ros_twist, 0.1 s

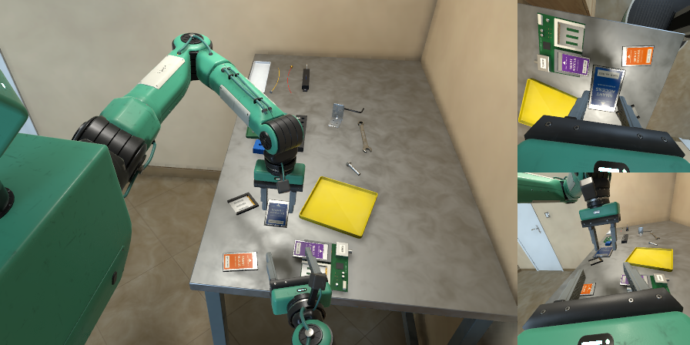R 428 252 132, -37 93 -10, 93 37 0, 73. L 376 403 124, -1 -2 -100, -100 -7 1, 53. Camera 484 -271 828, -17 73 -66, 98 22 -1

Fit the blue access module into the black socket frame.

right_twist: {linear: {x: -0.048, y: 0.121, z: -0.028}, angular: {x: 0.23, y: 0.01, z: -0.23}}
right_gripper: {position: 0.073}
left_twist: {linear: {x: 0.012, y: -0.053, z: 0.005}, angular: {x: 0.01, y: -0.03, z: 0.52}}
left_gripper: {position: 0.043}
